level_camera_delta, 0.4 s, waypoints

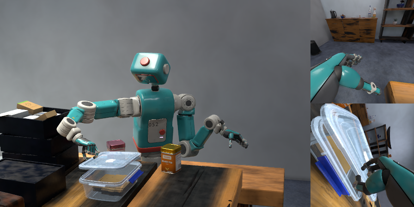R -255 589 1698, 15 92 -37, 94 -25 -22, 7, tips 11 20 73, 11 43 72, 4 30 41, -7 28 37, -14 28 33. L 351 629 1960, 19 63 -75, -97 -1 -25, 63, tips 10 8 81, 14 -69 82, 3 -70 83, -8 -70 80, -19 -69 68. Camera 706, 0 22 98, 100 2 0

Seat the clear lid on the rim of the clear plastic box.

R502512499505504505493t501507497i501493496m500499500r500500500l500500500 L501500500500500500500
